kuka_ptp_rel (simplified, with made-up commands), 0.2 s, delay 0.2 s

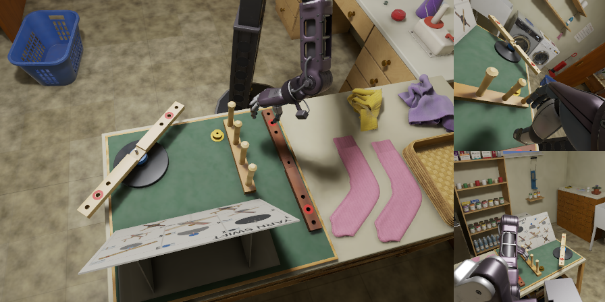R joints 10 123 -83 88 120 -65 143, 13 -611 990, 0 1 -100, -99 12 0, 49, tips 13 9 104, 18 70 106, 3 70 105, -11 70 102, -23 72 91. Torso joints 700. Base. Camera -26 -1155 1678, -6 51 -86, 98 19 4

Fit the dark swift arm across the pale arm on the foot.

PTP_REL {A1 -2.62, A2 -4.43, A3 4.65, A4 -1.08, A5 -8.87, A6 2.58, A7 -0.71}
GRIP(48.4)
